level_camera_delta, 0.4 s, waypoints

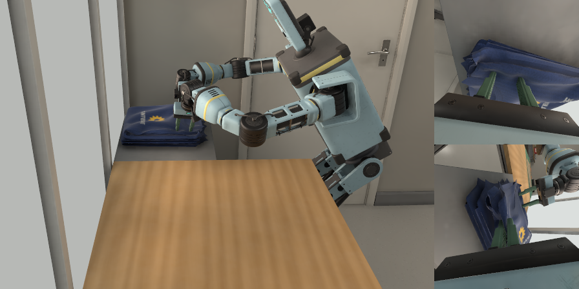R -127 803 1957, 9 35 -93, 3 -94 -35, 5. L -114 806 1741, -18 93 32, -98 -13 -16, 45. Base. Camera 874, 1 45 89, 100 -3 0

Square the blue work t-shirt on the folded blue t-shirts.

R501501495500500500495 L502501494 B500500500
